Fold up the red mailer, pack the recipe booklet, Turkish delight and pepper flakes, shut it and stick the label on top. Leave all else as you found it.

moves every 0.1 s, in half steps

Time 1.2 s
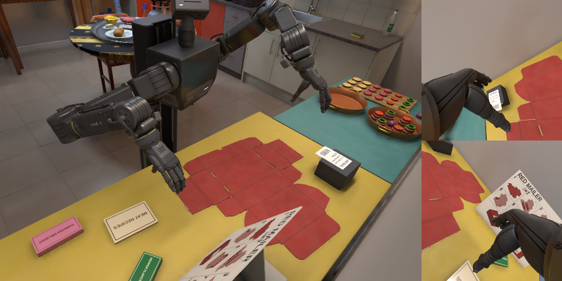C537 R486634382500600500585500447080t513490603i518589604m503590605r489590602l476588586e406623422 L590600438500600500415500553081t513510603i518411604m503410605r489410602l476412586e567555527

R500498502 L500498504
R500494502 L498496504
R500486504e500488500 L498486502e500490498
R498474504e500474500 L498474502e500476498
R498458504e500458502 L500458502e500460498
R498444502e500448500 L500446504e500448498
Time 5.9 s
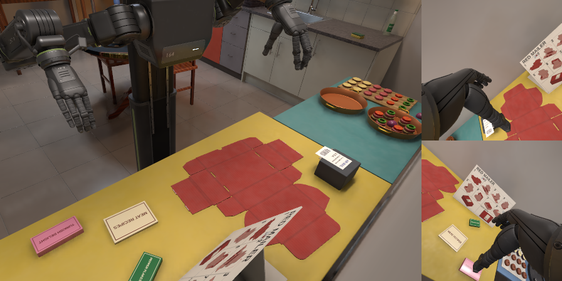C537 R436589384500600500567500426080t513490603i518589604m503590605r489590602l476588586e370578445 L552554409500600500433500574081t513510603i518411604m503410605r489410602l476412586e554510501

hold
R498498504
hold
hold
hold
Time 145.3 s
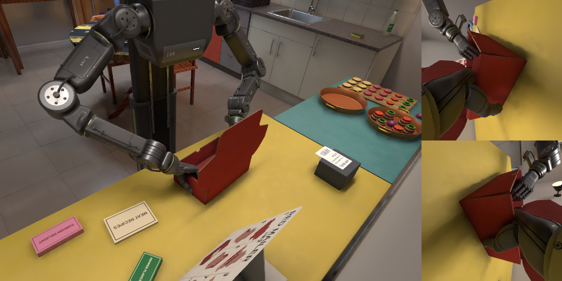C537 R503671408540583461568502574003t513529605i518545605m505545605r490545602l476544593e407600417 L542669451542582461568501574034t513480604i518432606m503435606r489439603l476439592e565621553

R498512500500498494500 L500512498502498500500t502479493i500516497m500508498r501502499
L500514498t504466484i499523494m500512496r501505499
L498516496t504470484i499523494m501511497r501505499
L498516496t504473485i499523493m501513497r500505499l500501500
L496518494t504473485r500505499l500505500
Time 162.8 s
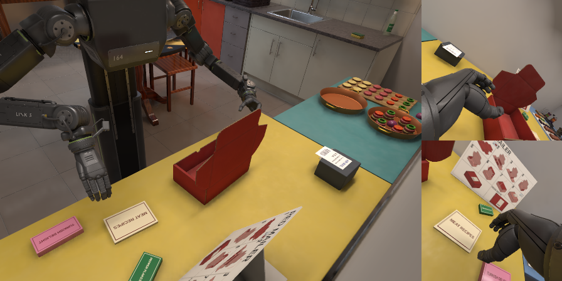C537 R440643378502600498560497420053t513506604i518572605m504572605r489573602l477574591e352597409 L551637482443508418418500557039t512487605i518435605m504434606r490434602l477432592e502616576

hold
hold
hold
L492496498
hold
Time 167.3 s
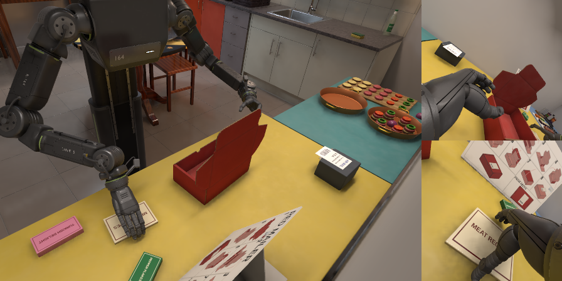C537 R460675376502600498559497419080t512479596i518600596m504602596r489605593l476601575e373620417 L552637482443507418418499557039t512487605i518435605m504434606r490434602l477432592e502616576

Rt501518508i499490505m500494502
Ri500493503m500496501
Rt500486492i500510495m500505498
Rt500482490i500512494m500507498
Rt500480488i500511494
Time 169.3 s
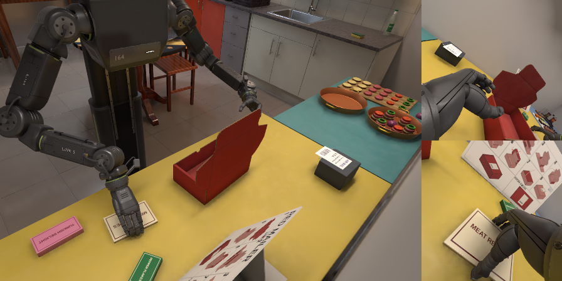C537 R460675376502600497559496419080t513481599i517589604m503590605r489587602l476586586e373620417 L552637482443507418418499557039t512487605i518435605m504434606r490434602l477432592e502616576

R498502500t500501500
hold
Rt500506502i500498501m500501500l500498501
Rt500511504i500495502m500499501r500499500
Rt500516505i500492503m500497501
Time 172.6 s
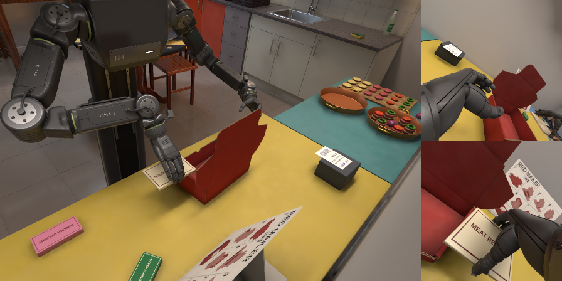C537 R488644404503600497568496426080t513485601i518589604m503589605r490588602l477584587e398600392 L552637482443507418418499557039t512487605i518435605m504434606r490434602l477432592e502616576

R605488603500488502500i499488503e675396479
R611492605500488502500e674420511
R617498604500488500500e673428535
R621508602500490500500e672428557
R623518596e656456577
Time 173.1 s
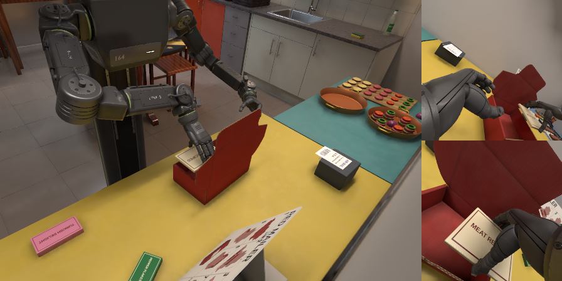C537 R509644422502600498573497431080t513485601i517589604m503589605r489588602l477584587e432583393 L552637482443507418418499557039t512487605i518435605m504434606r490434602l477432592e502616576

R598518573t497508501i500487503e614478571
R559512544
hold
hold
hold
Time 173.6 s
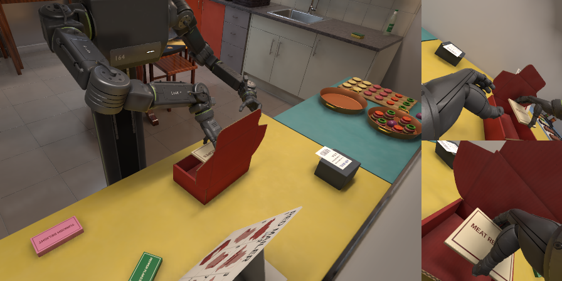C537 R521646431502600498574497432080t512485601i517588604m503588605r489588602l477584587e446580402 L552637482443507418418499557039t512487605i518435605m504434606r490434602l477432592e502616576

hold
R502520498
R504544494
R502566492
R500578492
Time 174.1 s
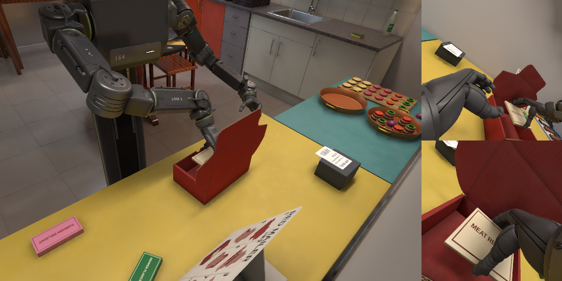C537 R522653430502600498574497432080t512485601i517588604m503588605r489588602l477584587e446584403 L552637482443507418418499557039t512487605i518435605m504434606r490434602l477432592e502616576

R498582496e503544524
R498584498e505544526
R496580500e505542528
R496574500e505542528
R496560502
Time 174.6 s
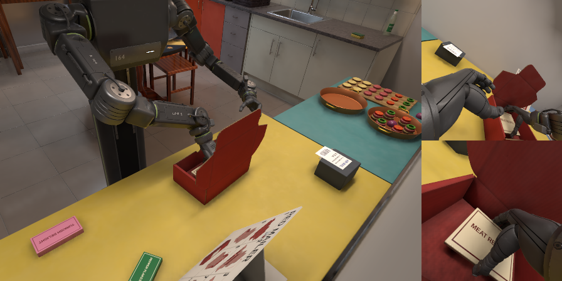C537 R522669430502600498574497432080t512485601i517588604m503588605r489588602l477584587e447592408 L552637482443507418418499557039t512487605i518435605m504434606r490434602l477432592e502616576

R496546500
R496526500
R498512500
hold
hold
hold
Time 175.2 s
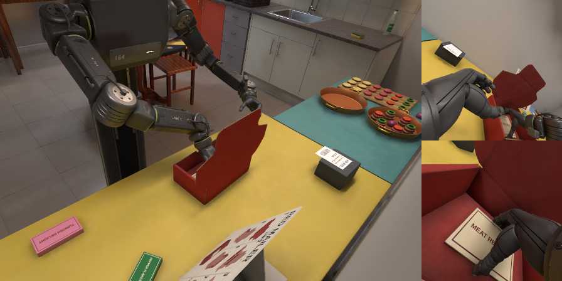C537 R522674430503600498574496432080t512485601i517588604m503588605r489588602l477584587e447596410 L552637482443507418418499557039t512487605i518435605m504434606r490434602l477432592e502616576

Rt499507502i500491503m501498500r500496501l500499501
Rt500502501i500497501m500499500r500499500l500500501
Rt500499500i500500499m500501500r500501500l500501500
Rt500499499i500501499l500502499
Rt500498499i500502499m500503500r500502500l500501499
Rt498498498i500503498m500503499r500503499l500502499
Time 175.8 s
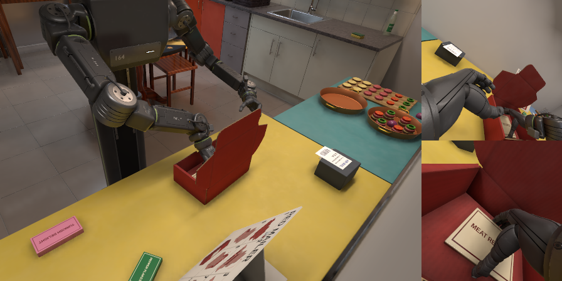C537 R522674430503600498574497432080t513483600i518590603m504589605r489589602l477585587e447596410 L552637482443507418418499557039t512487605i518435605m504434606r490434602l477432592e502616576

Rt500496498i500506497m500507497r500506497l500504497
Rt498497498m500510494r500508495l500508495
Rt498500500i500505498m500507496r500507496l500507495
Rt499501500i500503498m500503498
Rt501501501
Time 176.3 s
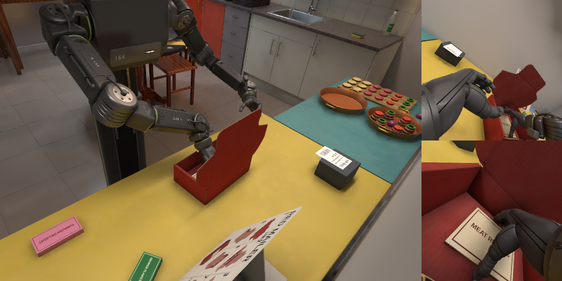C537 R522674430502600498574497432080t510480598i518597600m503599600r489598597l477592583e447596410 L552637482443507418418499557039t512487605i518435605m504434606r490434602l477432592e502616576

Rt501501500l500503497
hold
hold
Rt502499500l499503498
R498494500
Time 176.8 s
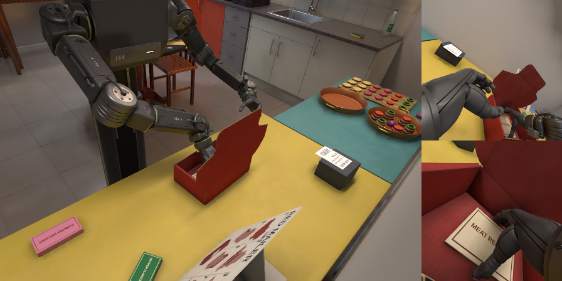C537 R522674430502600498574497432080t511481598i518598599m503598600r489599597l477593582e447596410 L552637482443507418418499557039t512487605i518435605m504434606r490434602l477432592e502616576

R498484500
R498460500
R498434500e501464478
R498408500e501448470
R496390500e501438466
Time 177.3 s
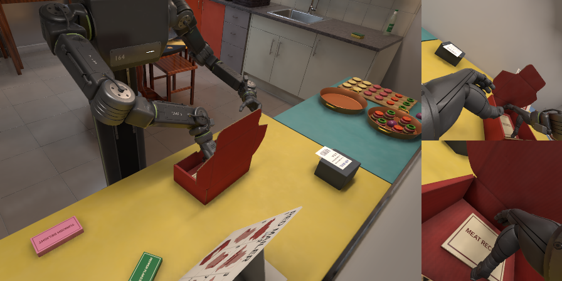C537 R522666430503600498574496432080t513480599i518598599m503598600r489599597l476596580e446591407 L552637482443507418418499557039t512487605i518435605m504434606r490434602l477432592e502616576

R492386500e499436466
R484392496e489442464
R449412474e460444447
R412434449e438426432
R380456426500502502500e418410422
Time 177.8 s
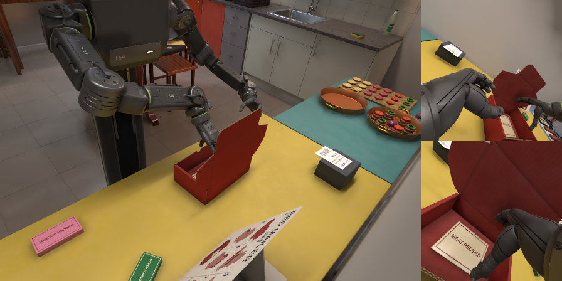C537 R517647427503600497574496433080t513480599i518598599m503598600r489599597l476596580e442579398 L552637482443507418418499557039t512487605i518435605m504434606r490434602l477432592e502616576

R361474414502504502500e396418423
R355484408e374440430
R353492408502504502500e356460438
R353496408e340478451
R353498408502504502500
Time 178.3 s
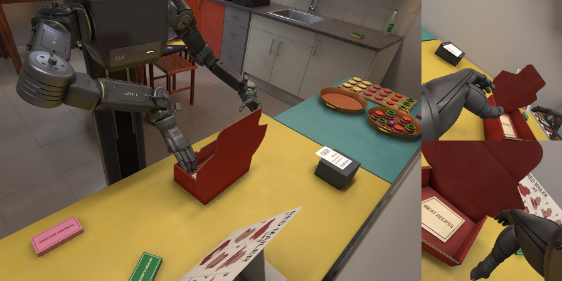C537 R490643410503600498572497431080t513480599i518598599m503598600r489599597l476596580e417567384 L552637482443507418418499557039t512487605i518435605m504434606r490434602l477432592e502616576

R353500408
R353504410502504502500
R353506412
R355508412500504504500
R355510410e323498547
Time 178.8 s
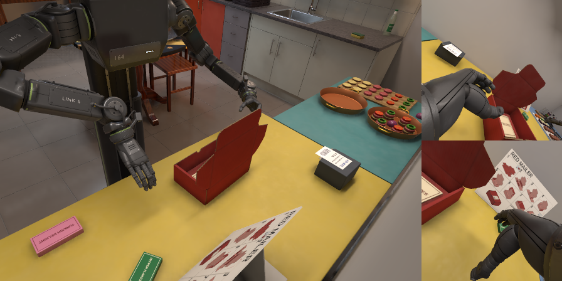C537 R462644392502600499571498430080t513480599i518598599m503598600r489599597l476596580e381565384 L552637482443507418418499557039t512487605i518435605m504434606r490434602l477432592e502616576

R357510410500504502500e332504563
R355514410e346506575
R355516410502504502500
R355522410
R359528410
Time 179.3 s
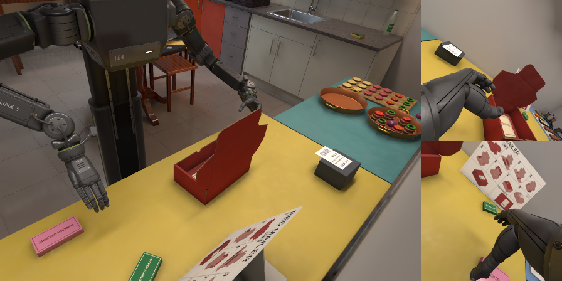C537 R434647374500600500570500428080t513480599i518598599m503598600r489599597l476596580e352566397 L551637482443507418418499557039t512487605i518435605m504434606r490434602l477432592e502616576

R367546416
R380558426
R414548449
R449528472
R480510489
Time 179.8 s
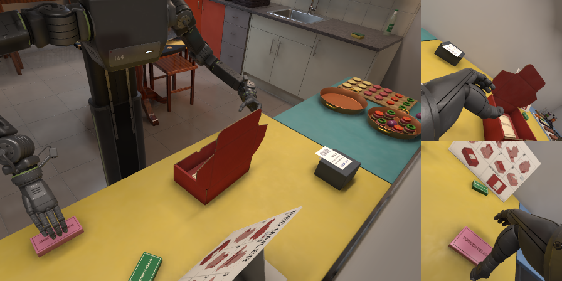C537 R413656361501600500569500428080t513480599i518598599m503598600r489599597l476596580e344566404 L551637482443507418418499557039t512487605i518435605m504434606r490434602l477432592e502616576

hold
hold
hold
hold
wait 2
R502500504500502500500
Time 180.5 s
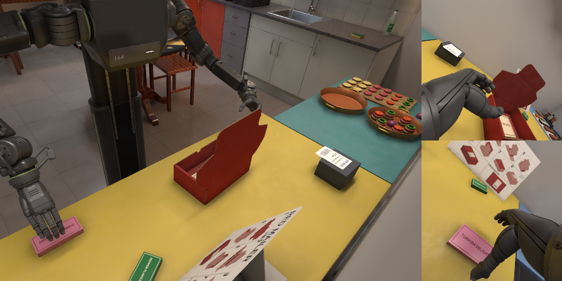C537 R412656360500600500569500428080t513480599i518598599m503598600r489599597l476596580e344566404 L552637482443507418418499557039t512487605i518435605m504434606r490434602l477432592e502616576

hold
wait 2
R498498502
hold
hold
Rt500501500i500500501
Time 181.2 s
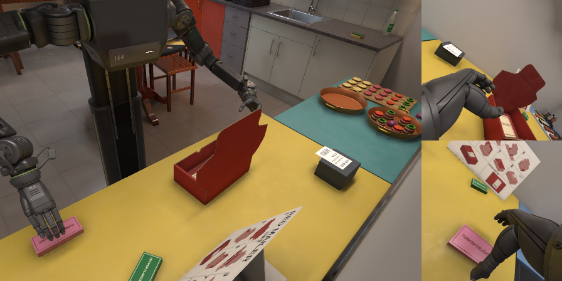C537 R412656361500600500569500427080t513480599i518598599m503598600r489599597l476596580e344566404 L552637482443507418418499557039t512487605i518435605m504434606r490434602l477432592e502616576

Rt500502501i500498502m500499501r500499500
Rt500505503i500494504m500496503r500497502l500499501
Rt500507504i500492504m500493504r500494503l500496503
Rt500507503i500493503m500492504r500493504l500493505
Rt500505502i500496502r500494503
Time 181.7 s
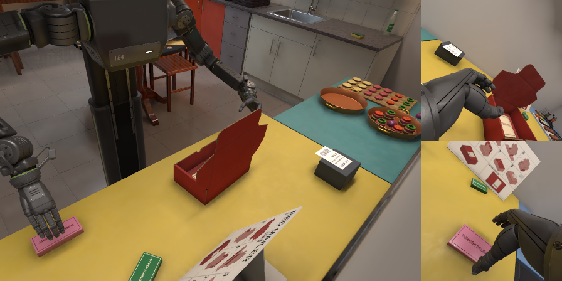C537 R412656361500600500569500427080t513488602i518590603m504591604r489593601l476591584e344566404 L552637482443507418418499557039t512487605i518435605m504434606r490434602l477432592e502616576

hold
Rl500497502
Rl500499501
Rl500499501
R500516502t500505501i500499500m500499500r500496500l500498502
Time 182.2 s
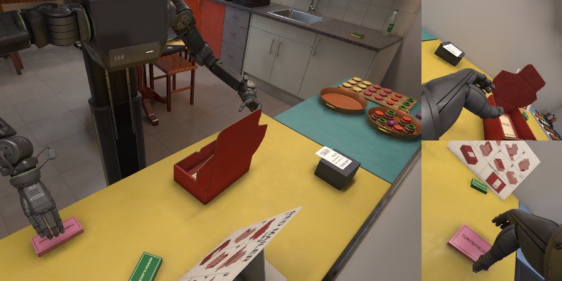C537 R412656361500600500569500427080t513489603i518589604m504590605r489590602l476588586e344566404 L552637482443507418418499557039t512487605i518435605m504434606r490434602l477432592e502616576

R502546504t500503501i500497501m500497500
R504572504i500497501
R504584504
R502576504
R500562504
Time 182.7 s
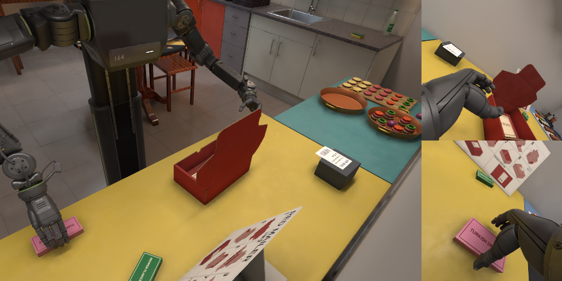C537 R413670361500600500569500427080t513492604i517586605m504587605r489586602l476586587e351569398 L552637482443507418418499557039t512487605i518435605m504434606r490434602l477432592e502616576

R500540504
R500522504
hold
hold
hold
hold
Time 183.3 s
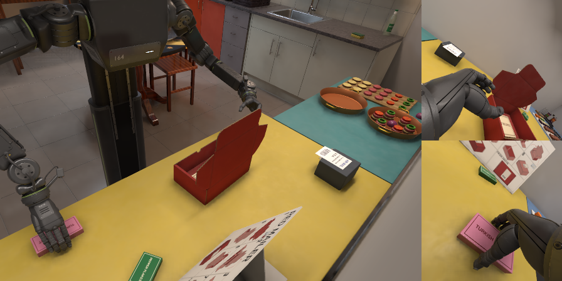C537 R413674361500600500569500427080t513492604i517586605m504587605r489586602l476586587e353572397 L552637482443507418418499557039t512487605i518435605m504434606r490434602l477432592e502616576

Rt500507500i500495500m500494500r500494500l500499501
hold
Ri500496500r500494500
Rt499505500i500496500m500494500r500494500l500497502
Rt499506500i500495500m500495500r500494500l500496502
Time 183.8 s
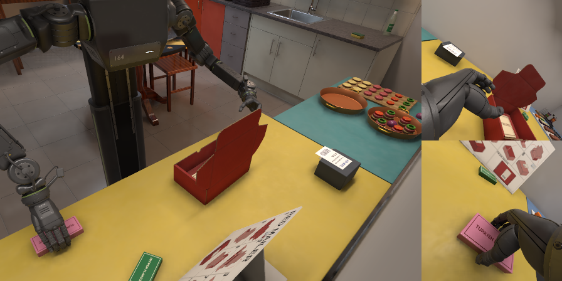C537 R413674361500600500569500427068t513500604i517580605m504580605r489579602l477584588e353572397 L552637482443507418418499557039t512487605i518435605m504434606r490434602l477432592e502616576

Rt500507500m500495500r500494500
Rt500506500i500496500m500495500r500494500l500497501
Rt500499500i500495500m500495500r500494501l500496502
Rt500498500m500495500r500499500
Ri500496500m500495500l500495502
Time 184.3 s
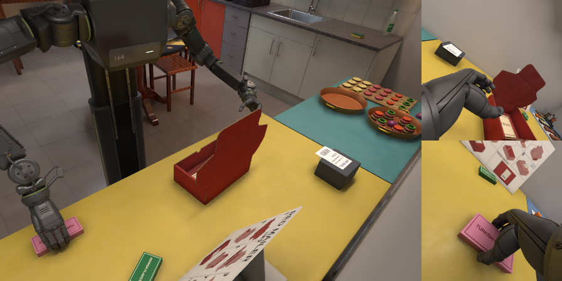C537 R413674361500600500569500427057t513503604i517572605m504572605r489572602l477578591e353572397 L552637482443507418418499557039t512487605i518435605m504434606r490434602l477432592e502616576

Ri500495500m500495500r500501500l500494501
Rm499500500l500496501
Ri500499500m500501500l500495500
Rt500508501i500499500m500499500r500499500l500494500
Rt500514500i500496500m500497500
Rt501517500i500493500m500496500r500498500
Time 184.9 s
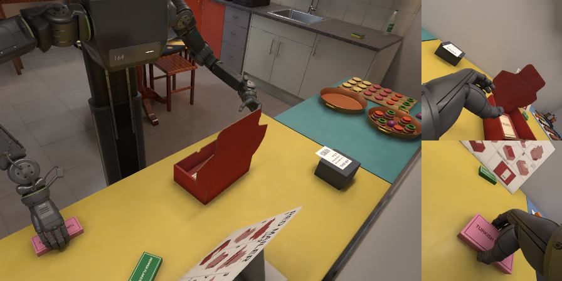C537 R413674361500600500569500427054t513504605i517571605m503571605r489572602l477569592e353572397 L552637482443507418418499557039t512487605i518435605m504434606r490434602l477432592e502616576

Rm500496499l500499500
Ri500492499m500495499r500498500
Rt499514499r500498500
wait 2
R498490502
R498478502
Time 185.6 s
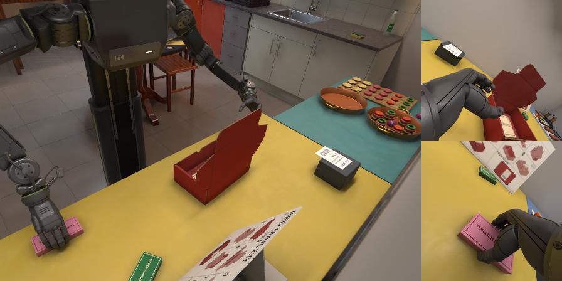C537 R413673361500600500569500427053t513505605i517570605m503570605r489570602l477569592e353572397 L552637482443507418418499557039t512487605i518435605m504434606r490434602l477432592e502616576

R498464502
R498450502
R500440502
R500436502
R500452502
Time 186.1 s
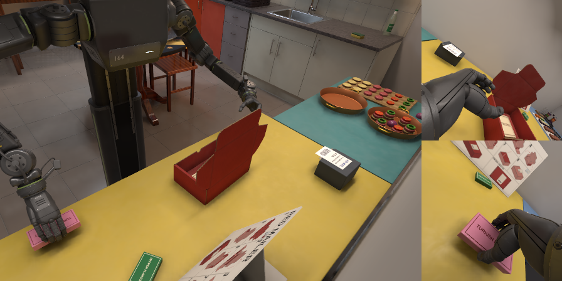C537 R413666361500600500569500427053t513505604i517570605m503570605r489570602l477568592e348568400 L552637482443507418418499557039t512487605i518435605m504434606r490434602l477432592e502616576

hold
R500488502
hold
hold
hold
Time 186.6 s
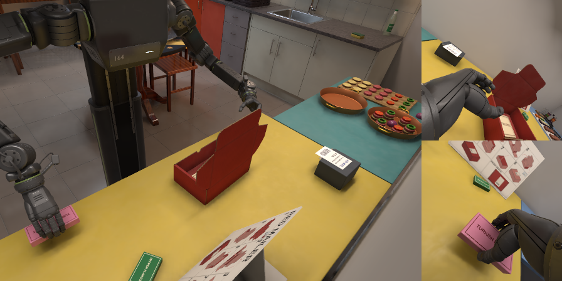C537 R413661361500600500569500427053t513505604i517570605m503570605r489570602l477568592e347567401 L552637482443507418418499557039t512487605i518435605m504434606r490434602l477432592e502616576

R523462517
R549430535
R582416556
R602424571500498500500
R617442580500496500500
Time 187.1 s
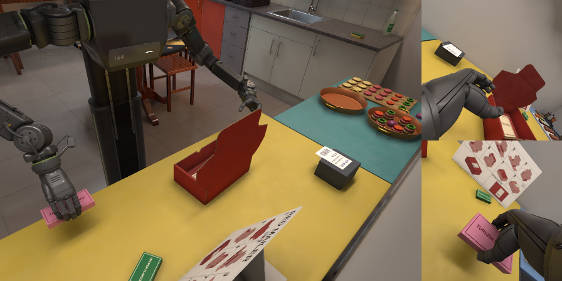C537 R425649369500600500569500427053t513505604i517570605m503570605r489570602l477568592e346566402 L551637482443507418418499557039t512487605i518435605m504434606r490434602l477432592e502616576

R623456584
R627466586500496500500
R629472586
R629476588500496498500
R629480588500496498500
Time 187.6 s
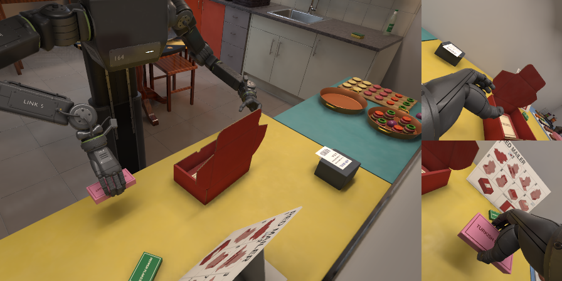C537 R451643385500600500570500429053t513505604i517570605m503570605r489570602l477568592e363568390 L552637482443507418418499557039t512487605i518435605m504434606r490434602l477432592e502616576

R631484588500496498500e647522451
R631488588e659522461
R631492588500496500500
R631494588
R629496588500496498500e664526505
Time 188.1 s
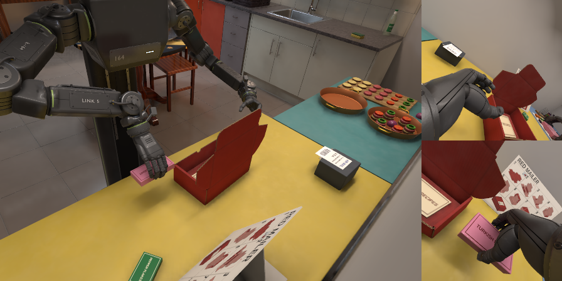C537 R477642402499600500572500430053t513505604i517570605m503570605r489570602l477568592e393573383 L552637482443507418418499557039t512487605i518435605m504434606r490434602l477432592e502616576

R629498590e667514517
R629500588500496498500e675490531
R629502588t498514500l501499500e677464543
R629506586e672464559
R629510584e656480571
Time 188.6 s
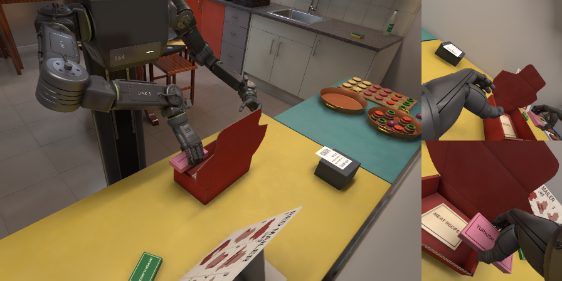C537 R500643417500600500573500432053t512504605i517570605m503570605r489570602l477568592e427572388 L552637482443507418418499557039t512487605i518435605m504434606r490434602l477432592e502616576

R629516584
R622520578t500515499i500493500
R588516559
hold
R516502514
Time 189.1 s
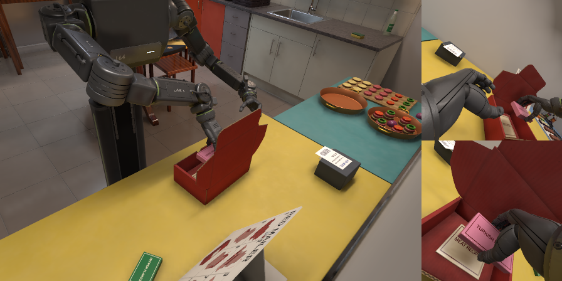C537 R522646430500600500573500432053t512505605i517570605m503570605r489571602l477568592e448575402 L552637482443507418418499557039t512487605i518435605m504434606r490434602l477432592e502616576

hold
Rt501514499l499499500
hold
hold
hold
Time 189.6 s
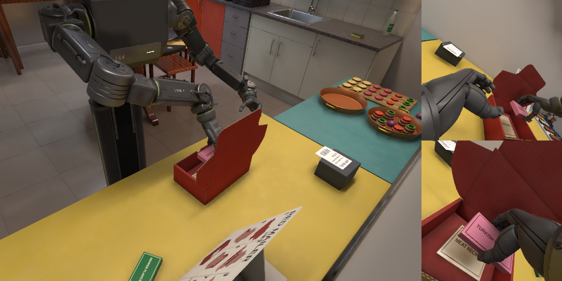C537 R522646430500600500573500432053t512505604i517570605m503570605r489571602l477568592e449575402 L552637482443507418418499557039t512487605i518435605m504434606r490434602l477432592e502616576

R496498498m501495500r500498500l500498500
R494498498
R494498498
hold
hold
hold
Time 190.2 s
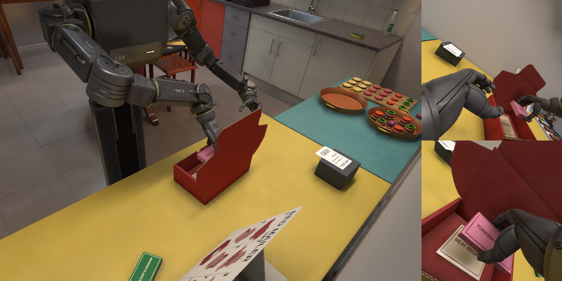C537 R522646430500600500573500432053t512505604i518570605m504570606r489570602l477566592e448575402 L552637482443507418418499557039t512487605i518435605m504434606r490434602l477432592e502616576

R500524500
R500550500e506526514
R500576500e511538522
R500586498e507548524
R498590500500498500500e505554526
